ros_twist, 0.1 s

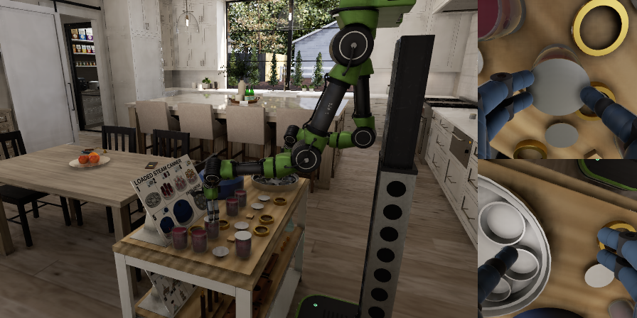R 375 -302 949, -1 2 -100, -39 92 2, 76, tips 0 -47 146, 12 46 147, -12 46 147. L 566 262 910, 0 0 -100, 66 -76 -1, 44, tips 0 31 145, 12 -30 146, -12 -31 147. Base. Camera 16 1293 1516, 36 -88 -29, -92 -38 0

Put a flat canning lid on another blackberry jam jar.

right_twist: {linear: {x: 0.000, y: 0.000, z: 0.000}, angular: {x: 0.00, y: 0.00, z: 0.00}}
right_gripper: {position: 0.077}
right_thumb: {thumb_x: 0.000, thumb_y: 0.000, thumb_z: 0.000}
right_index: {index_x: 0.000, index_y: 0.000, index_z: 0.000}
right_middle: {middle_x: 0.000, middle_y: 0.000, middle_z: 0.000}
left_twist: {linear: {x: 0.000, y: 0.000, z: 0.000}, angular: {x: 0.00, y: 0.00, z: 0.00}}
left_gripper: {position: 0.029}
left_thumb: {thumb_x: 0.000, thumb_y: 0.056, thumb_z: 0.014}
left_index: {index_x: 0.000, index_y: -0.053, index_z: 0.005}
left_middle: {middle_x: 0.000, middle_y: -0.053, middle_z: 0.008}
cmd_vel: {linear: {x: 0.000, y: 0.000}, angular: {z: 0.00}}
